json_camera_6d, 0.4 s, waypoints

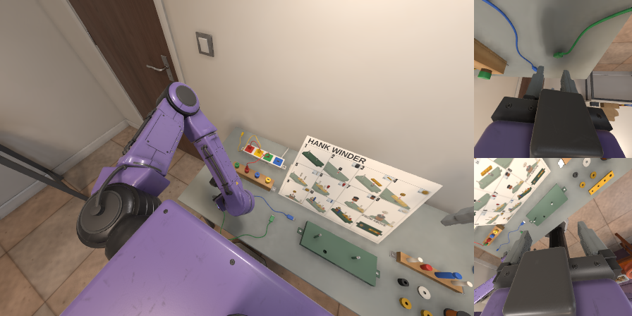R 455 160 289, 0 57 82, 48 72 -50, 94. L -75 161 685, -40 11 91, -75 54 -40, 36. Base. Camera 713, 0 -57 -82
{"right": {"position": [0.455, 0.160, 0.289], "rotation": [0.875, -0.398, 0.275, 0.484, 0.721, -0.497], "gripper": 0.094}, "left": {"position": [-0.075, 0.161, 0.685], "rotation": [0.530, 0.838, 0.134, -0.746, 0.535, -0.396], "gripper": 0.036}, "base": [0.000, 0.000, 0.000]}

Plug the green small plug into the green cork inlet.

{"right": {"position": [0.455, 0.160, 0.289], "rotation": [0.875, -0.398, 0.275, 0.484, 0.720, -0.497], "gripper": 0.094}, "left": {"position": [-0.078, 0.168, 0.690], "rotation": [0.382, 0.922, -0.059, -0.900, 0.356, -0.252], "gripper": 0.036}, "base": [0.000, 0.000, 0.000]}
